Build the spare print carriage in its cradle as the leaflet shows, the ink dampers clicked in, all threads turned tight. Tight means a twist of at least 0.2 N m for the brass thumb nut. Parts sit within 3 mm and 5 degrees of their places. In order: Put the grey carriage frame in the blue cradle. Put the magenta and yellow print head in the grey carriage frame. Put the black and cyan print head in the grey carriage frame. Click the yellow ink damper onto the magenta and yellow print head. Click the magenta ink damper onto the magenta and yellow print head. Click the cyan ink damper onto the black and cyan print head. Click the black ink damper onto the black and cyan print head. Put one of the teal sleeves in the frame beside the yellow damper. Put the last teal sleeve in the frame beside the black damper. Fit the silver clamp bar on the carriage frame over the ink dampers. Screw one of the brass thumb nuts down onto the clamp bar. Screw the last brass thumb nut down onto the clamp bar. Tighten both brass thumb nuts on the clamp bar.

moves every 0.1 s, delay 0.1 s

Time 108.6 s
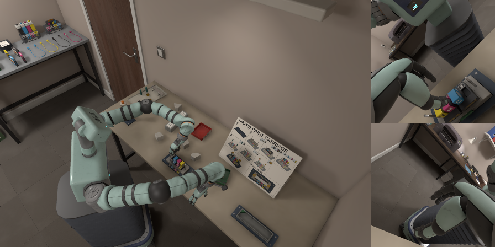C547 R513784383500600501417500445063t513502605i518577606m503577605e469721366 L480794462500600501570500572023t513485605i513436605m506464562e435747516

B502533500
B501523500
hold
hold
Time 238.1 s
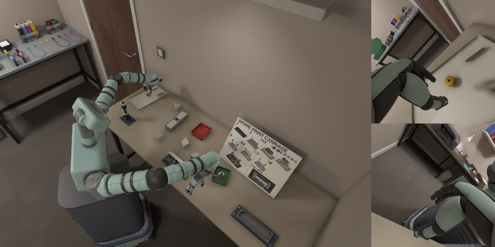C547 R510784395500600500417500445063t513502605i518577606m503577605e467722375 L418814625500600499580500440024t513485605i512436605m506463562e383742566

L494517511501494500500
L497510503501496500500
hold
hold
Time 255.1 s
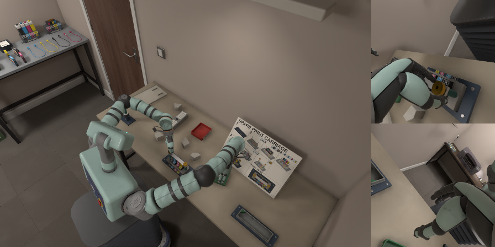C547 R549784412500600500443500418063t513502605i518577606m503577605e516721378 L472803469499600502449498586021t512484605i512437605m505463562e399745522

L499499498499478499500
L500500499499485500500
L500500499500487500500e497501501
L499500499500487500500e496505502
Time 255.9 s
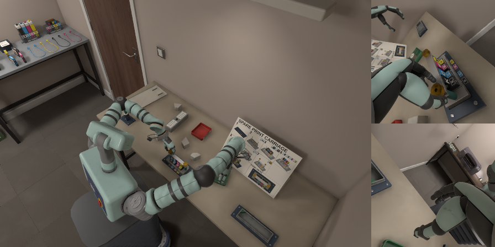C547 R549784412500600500443500418063t513502605i518577606m503577605e516722378 L472804468500600501416499554021t512484605i512437605m505463562e393761523

hold
L499499500
L499499499500500500500
Lt500496500i500504500
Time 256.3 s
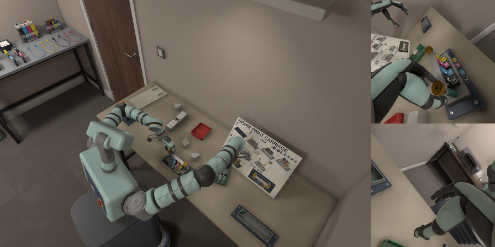C547 R549784412500600500443500418063t513502605i518577606m503577605e516721378 L472804469500600501414500551021t512484605i512437605m505463562e392765523

L499498499499500500500t500495500i500505500
L500498499t500495500i500505500
Lt500495500i500506500
L499499499500501500500t500500499i500506500
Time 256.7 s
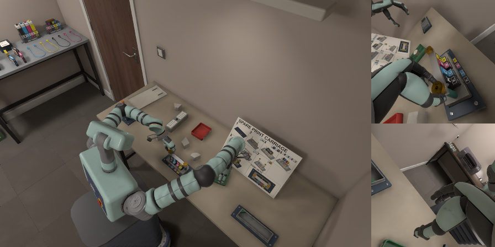C547 R549784412500600500443500418063t513502605i518577606m503577605e516722378 L472804469500600500414500551014t513479605i512442606m505463562e392766523

Lt500499500i500502500
Lt501495499i501505499
Lt501490498i502509497m500500498
L499499499500503500500t501488497i502511497m500500497
L499498499500510500500
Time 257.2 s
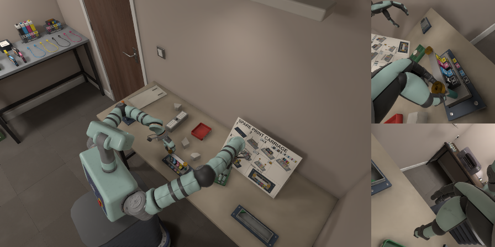C547 R549784412500600500443500418063t513502605i518577606m503577605e516722378 L472804469500600500415500552012t513478604i513444605m505463561e392766523

L499498499500521500500t501491498i501508498m500500497
L499499499500536500500t500494499i500505499
L499499499500549500500m500500497
L500499499500554500500i501506499
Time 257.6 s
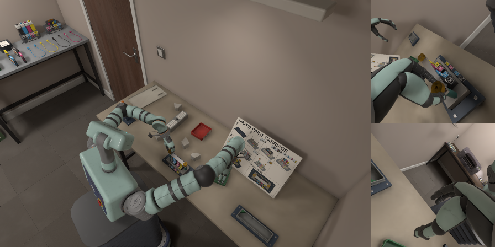C547 R549784412500600500443500418063t513502605i518577606m503577605e516721378 L472804469499600500444499583012t513477604i513443605m505463558e398764522

L500498498500555499500t500493498i501508498m500500497
L499498498500555499500t500491498i502509498
L499499498501555500500t499490497i501510497m500500498
L499498498501554500500t499488497i501511497m500499498
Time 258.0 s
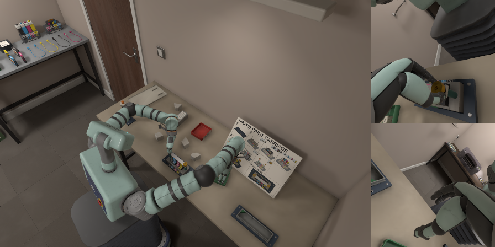C547 R549784412500600500443500418063t513502605i518577606m503577605e516721378 L472804468500600500524500597011t514478604i513444605m505463555e415757515

L498498498501554500500i501512497
L498498499501555500500i502511497
L498498499501555500500
L498498499501555500500t499487497
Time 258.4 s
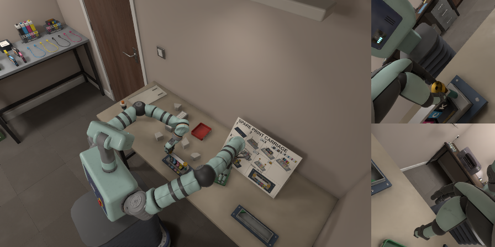C547 R549784412500600500443500418063t513502605i518577606m503577605e516721378 L472804468500600499588500547012t514478604i513445605m505462553e430744503

L498498499501555499500
L498498500502555499500
L498499500502555499500
L498499500501555500500
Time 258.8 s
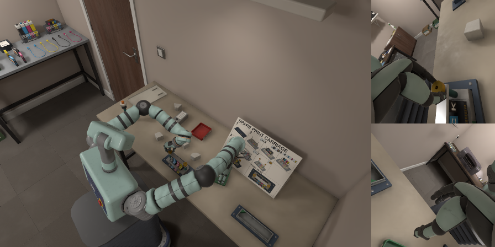C547 R549784412500600500443500418063t513502605i518577606m503577605e516721378 L471804468500600500594500467011t514477605i513444605m505462553e437731492

L499498501501556500500
L499498501501556499500e494481497
L498499501500555499500
L499498501500555500500
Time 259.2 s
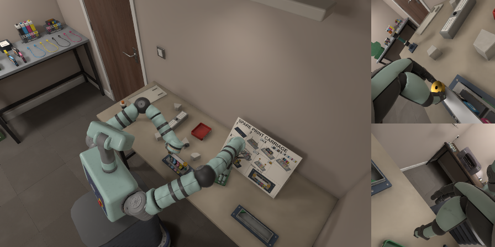C547 R549784411499600500443500418063t513502605i518577606m503577605e516722378 L472804468500600500538500407011t514477604i513444605m505462553e434721490

L499498501500554500500
L499499500500554499500
L499499500500554499500
L499498500500553500500
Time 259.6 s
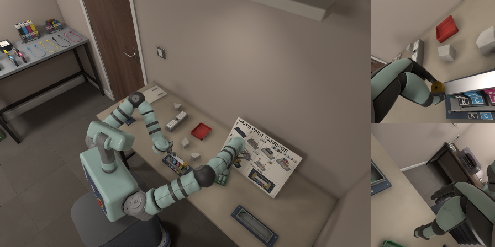C547 R549784412500600500443500418063t513502605i518577606m503577605e516722378 L472804468500600500456500410011t513477604i513444605m505462553e425715497

L499498500499553500500
L499499500499554500500
L499499500500547500500
L499498500500526499500
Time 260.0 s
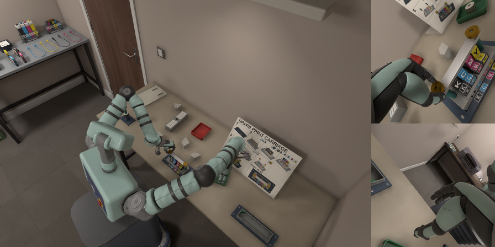C547 R549784412500600500443500418063t513502605i518577606m503577605e516722378 L472804469500600500404500471011t513476604i513444605m505462553e409716509

hold
L500498499499500500500t499490497
Lt499494498i501508498
Lt499496499i501506499
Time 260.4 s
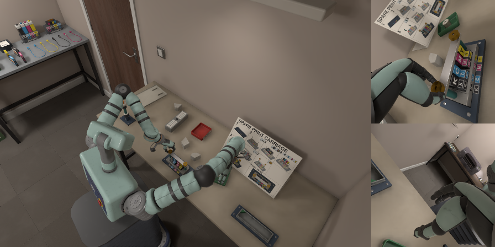C547 R549784412500600500443500418063t513502605i518577606m503577605e516722378 L472804468500600500401500485011t513477604i513444605m505462553e407716510

Lm500500501
Li501505499
Lt500498499i500502499
L499499500500499500500t500500499i500500499m500500499
L499498500500494500500t500501500i500499500m500500499
L499496500500487500500t500501500i500498500
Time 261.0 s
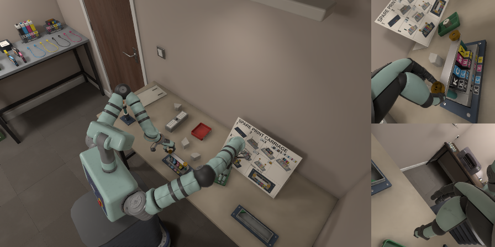C547 R549784412500600500443500418063t513502605i518577606m503577605e516722378 L472804469500600500401500483014t513479604i513443605m505462553e408716509

L499496500500472500500t500502500i500498500
L499497500500456500500t500504500i500496500
L499498499500447500500t500505500i500496500m500501504
L499498499501444501500t500503500m500501506
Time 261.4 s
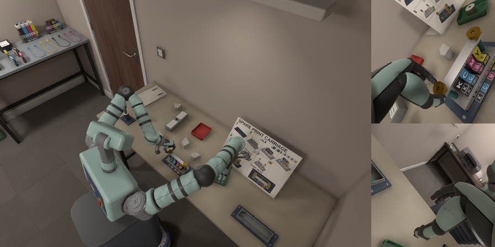C547 R549784412500600500443500418063t513502605i518577606m503577605e516722378 L472803469500600499422500437019t512482604i513440605m505462553e419715501

L499498499501444501500m500501506
L498499499501444500500m500500505
L498499499501444500500m500500504
L498499499500445500500
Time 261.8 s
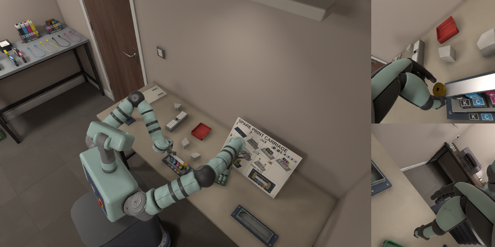C547 R549784411500600500443500418063t513502605i518577606m503577605e516722378 L472803469500600500498500400021t512484604i513438605m505464560e432719491

L498499499500445500500
L498499500500445500500
L499499499500446500500
L499499499500446500500
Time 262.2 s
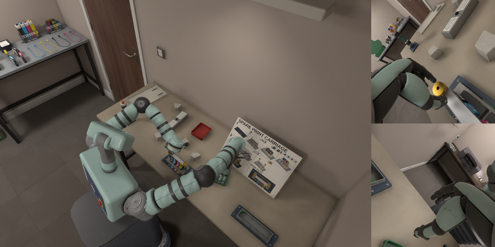C547 R549784412500600500443500418063t513502605i518577606m503577605e516722378 L472803468500600500574500433021t512484604i513437605m505464562e437727490

L498499500500445500500
L498499501500446500500e490532524
L498499501500446500500
L498500500500445500500
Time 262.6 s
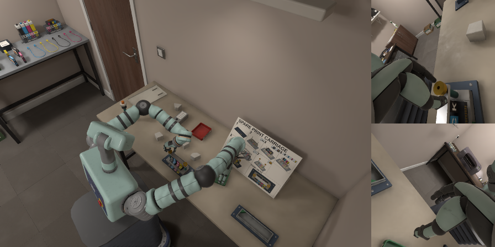C547 R549784412500600501443500418063t513502605i518577606m503577605e516721378 L472803468500600500599500511021t512484604i513437605m505464562e433740500

L499500500500445500500
L499499500500445500500
L499499500500445499500
L499499500500445499500
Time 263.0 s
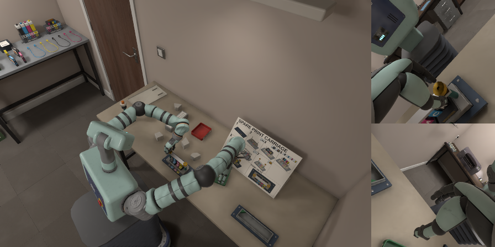C547 R549784412500600500443500418063t513502605i518577606m503577605e516721378 L472803468499600500557500582021t512484604i513437605m505464562e419754513

L499499500500445499500
L499499500500445499500
L499500499500445499500
L499501499500445499500
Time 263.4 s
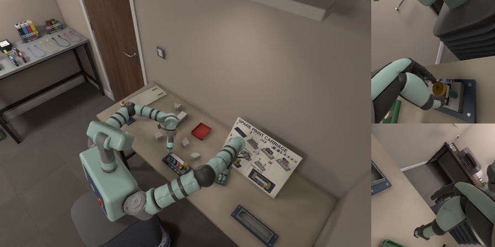C547 R549784412500600500443500418063t513502605i518577606m503577605e516721378 L472803469499600501476499597021t512484604i513437605m505464562e401763521

L499501498499462499500
L499499498499485499500
hold
hold
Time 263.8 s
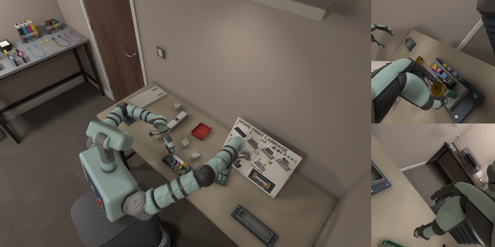C547 R549784412500600500443500418063t513502605i518577606m503577605e516722378 L472804469500600500436500577021t512484604i513437605m505464562e395764522

L500499499t500499500i500501500
Lt500495500i500505500
hold
Lt500496500i500505500
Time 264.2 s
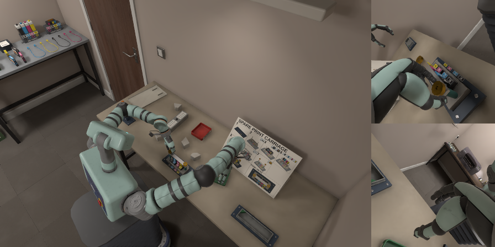C547 R549784412500600500443500418063t513502605i518577606m503577605e516721378 L472804469500600500436500577017t512482604i513440605m505464562e395764522

Lt500496500i500505500
Lt500501500i500505500
L500498499501501500500t500501500i500501500
L500498499501502500500t501495499i501504499
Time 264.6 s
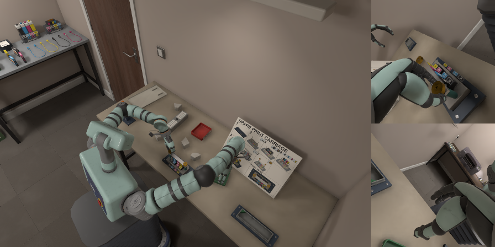C547 R549784412500600500443500418063t513502605i518577606m503577605e516721378 L472804469500600500436500577014t512480604i513444606m505464562e395764522

L499499499500508500500t501489498i501508498m500500498
L499499499500518500500t501486497i501511497m500500497
L499499499500534500500
L499499499500548500500i502512497m500500497
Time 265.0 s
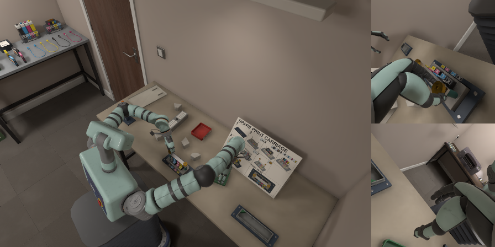C547 R549784412500600500443500418063t513502605i518577606m503577605e516721378 L472804469500600501454499589012t513478604i513445605m505464560e400763521

L499499498500554500500t500488497i502513496
L499499498500556500500m500500497
L499499499500556499500
L499499499500555499500
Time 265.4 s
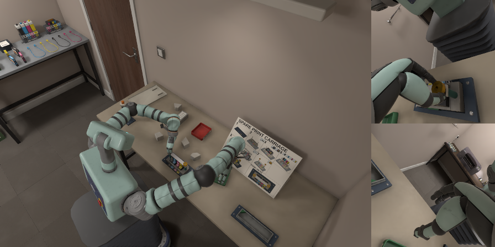C547 R549784412500600500443500418063t513502605i518577606m503577605e516721378 L472804468500600500534500594011t513478604i513445605m505463557e417755514

L499499499501555500500m500500498
L499499499501556500500
L499499499501556499500
L498499500501556499500t499488497m500499498
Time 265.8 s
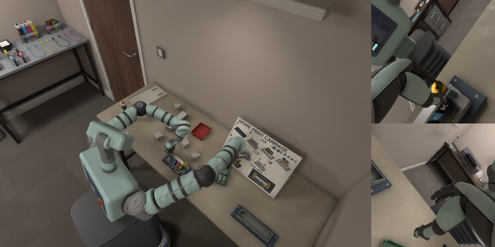C547 R549784412500600500443500418063t513502605i518577606m503577605e516721378 L472804468500600499593501537011t514478604i513445605m506463555e432742501

L498499500501556499500
L499499500501556499500
L499498500501556500500
L499499501501556500500
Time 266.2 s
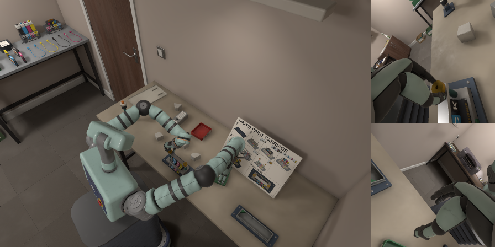C547 R549784412500600500443500418063t513502605i518577606m503577605e516721378 L472804468500600499589500455012t513478604i512445605m506462553e437729491

L499499501500556499500
L499498501500556499500e491482501
L500499500500556500500
L500499500500555500500
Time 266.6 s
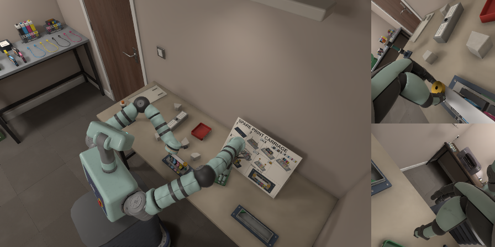C547 R549784411499600500443500418063t513502605i518577606m503577605e516722378 L472804469500600500524500403012t512477604i512445605m506462553e433720490

L500498500500555500500
L499498500499555500500
L499499500499554500500
L500499500499554499500
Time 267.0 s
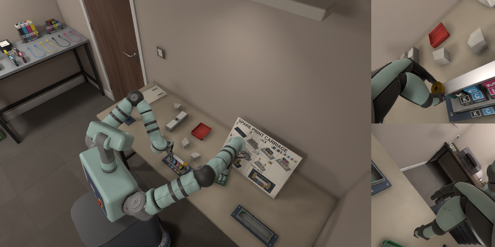C547 R549784412500600500443500418063t513502605i518577606m503577605e516722378 L472804469499600500442500418012t511478604i512445605m506462553e422714498

L500499499499554499500
L499499499500550500500
L499498500500531500500
L500498500499511499500
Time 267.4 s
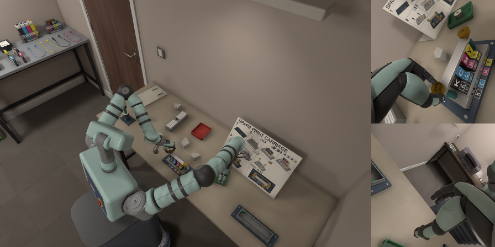C547 R549784412500600500443500418063t513502605i518577606m503577605e516722378 L472804469500600501402500481012t512478604i513445605m506463553e408716509

hold
hold
L499499499500499500500
Lt501491498i502509498
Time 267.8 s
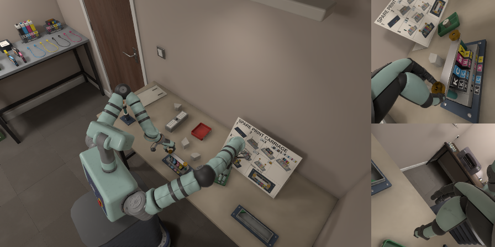C547 R549784412500600500443500418063t513502605i518577606m503577605e516722378 L472804469500600500401500485012t512478604i513445605m506463553e407716510

L500498499t500497499i500503499
L500498499500499500500t500501500i500499500
L499497499500493500500t500501500i500499500
L499496500500484500500t500501500i500498500
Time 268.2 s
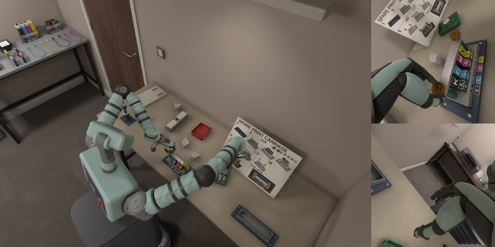C547 R549784412500600500443500418063t513502605i518577606m503577605e516722378 L472804469500600500402500483014t511480604i512444605m506463553e408716509

L499496500500467500500t500502500i500498500
L499497499500452500500t501505500i500495500m500500501
L499498499500446500500t501504500i500495500m500501505
L499498499501444501500t501502500m500502506
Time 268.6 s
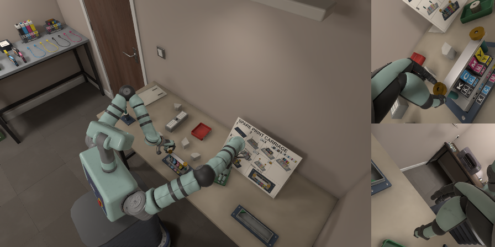C547 R549784412500600500443500418063t513502605i518577606m503577605e516722378 L472803469500600499426500433019t512483604i513440605m506463554e421715500

L498499499501444501500m500501506
L498499499501444500500m500500505
L498499499500444500500
L498499499500445500500
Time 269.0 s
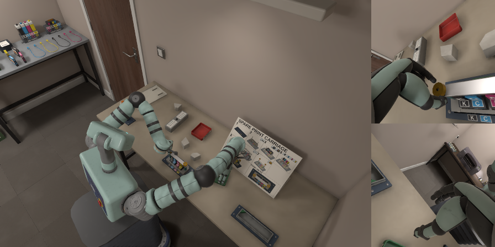C547 R549784412500600500443500418063t513502605i518577606m503577605e516722378 L472803469500600500503500400021t512484604i513438605m506464561e433719490

L498499500500446500500
L498499500500446500500
L499499499500445500500
L499499500500445500500
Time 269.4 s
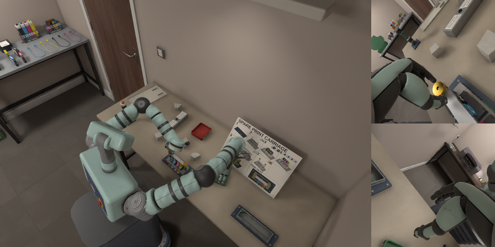C547 R549784412500600500443500418063t513502605i518577606m503577605e516721378 L472803468500600500578500437021t512484604i513438605m506464562e437728490

L498499500500446500500e495528519
L498499500500446500500
L499499500500446500500
L499499501500445500500
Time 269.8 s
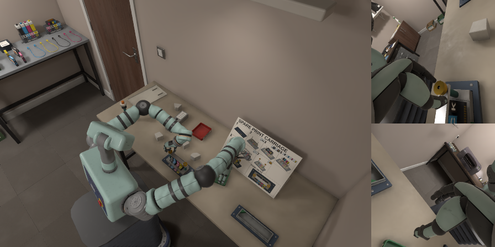C547 R549784412500600500443500418063t513502605i518577606m503577605e516721378 L472803468500600500599500516021t512484604i513438605m506464562e432740500

L498499501500445500500
L498499500500445500500e467534529
L499499500500445499500
L499499500500445499500
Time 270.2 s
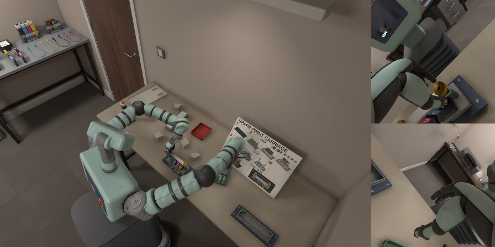C547 R549784412500600500443500418063t513502605i518577606m503577605e516721378 L472803468500600500553500585021t512484604i513438605m506464562e418754514

L499499500500445499500
L499500500500445499500
L499501499500445499500
L500501499500449499500
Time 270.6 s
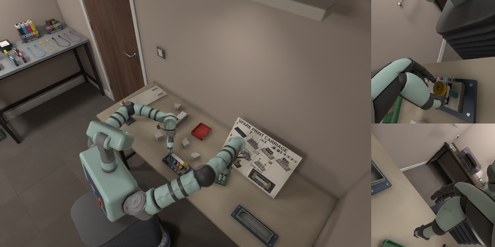C547 R549784412500600500443500418063t513502605i518577606m503577605e516721378 L472803469499600501471499596021t512484604i513438605m506464562e400761521

L500500498499469499500
L499499498499489499500
hold
hold
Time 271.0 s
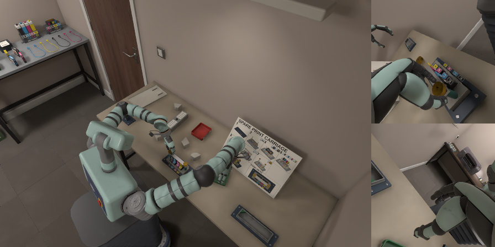C547 R549784412500600500443500418063t513502605i518577606m503577605e516722378 L472804469500600500436500577021t512484604i513438605m506464562e395762523

Lt500497500i500503500
L498499499t500495500i500505500
Lt500495500i500505500
L499499499500501500500t500495500i500505500
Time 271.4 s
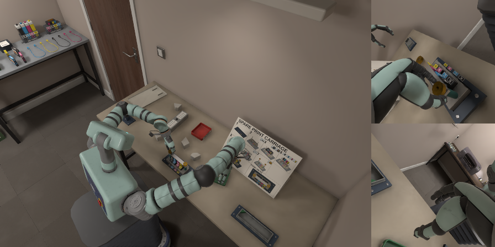C547 R549784412500600500443500418063t513502605i518577606m503577605e516721378 L472804469500600500436500577016t512481604i513441605m506464562e395762523

Lt500501500i500505500
Lt500498500i500502500
Lt501493498i501506498m500500499
L499499499501502500500t501488497i501510497m500500497
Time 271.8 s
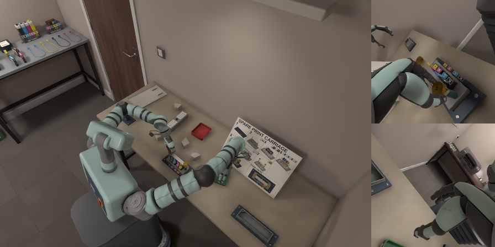C547 R549784412500600500443500418063t513502605i518577606m503577605e516721378 L472804469500600500437500578014t512480605i513444605m506464562e395762523

L499499499501509500500t501487497i502511497
L499498499500518500500t501487497i502511497m500500497
L499499499500533500500t500492498i501508498m500500497
L499499499500548500500t500494499i501506499
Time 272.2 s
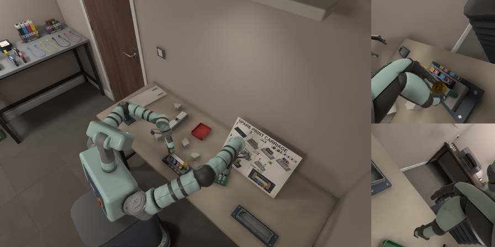C547 R549784412500600500443500418063t513502605i518577606m503577605e516721378 L472804469500600500463500593012t513478604i513444605m506464558e400761521

L499498499500554500500i501507499m500500497
L499498499500555500500t500492498i502509498
L499499499500556500500t500491498i502510497m500500497
L499499499501556499500t500490498i502511497
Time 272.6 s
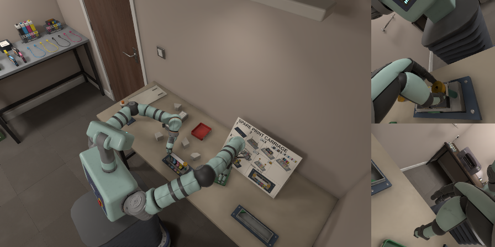C547 R549784412500600500443500418063t513502605i518577606m503577605e516721378 L472804468500600499544501590011t513477604i513444605m506464555e418754514

L499498499501555499500t500489497i502512496m500499498
L498498499501555500500
L498499500501556500500t499489497i501512497m500499499
L499498500501556499500i501511497
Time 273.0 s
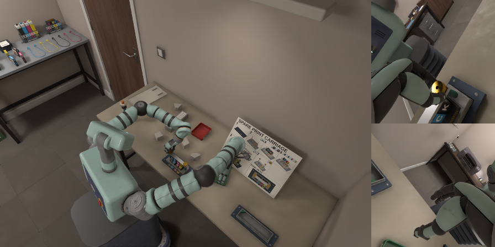C547 R549784412500600500443500418063t513502605i518577606m503577605e516721378 L472804468500600499596501527011t514477604i513445605m506463553e432741501

L499498500501556499500
L498499501501556499500
L498499501501556499500
L499498501501556500500
